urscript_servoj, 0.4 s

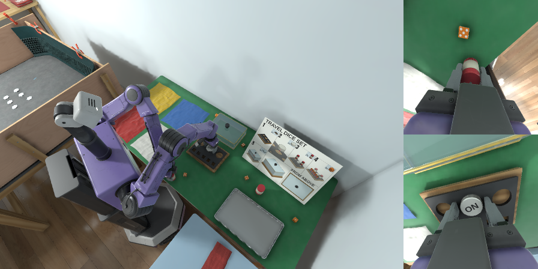R joints 128 -14 13 83 11 -52 22, 546 -86 39, 0 0 -100, 21 -98 0, 62. L joints 124 -13 63 111 -48 -58 77, 256 -103 43, -1 1 -100, -70 -71 0, 40. Torso joints 680. Base. Camera 197 -581 1146, 28 46 -84, 82 -57 -4
servoj([2.2379, -0.2366, 0.2216, 1.4446, 0.1921, -0.9061, 0.3775]) # right
rq_move(86) # right
servoj([2.1697, -0.2301, 1.1040, 1.9431, -0.8317, -1.0124, 1.3371]) # left
rq_move(148) # left
set_torso([0.680])
set_base([0.000, 0.000, 0.0000])

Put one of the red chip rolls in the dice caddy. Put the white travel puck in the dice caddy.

servoj([2.2678, -0.2291, 0.2279, 1.4565, 0.1991, -0.9276, 0.3829]) # right
servoj([2.1688, -0.2296, 1.1043, 1.9427, -0.8304, -1.0131, 1.3362]) # left
rq_move(164) # left
set_base([0.000, 0.000, -0.0001])
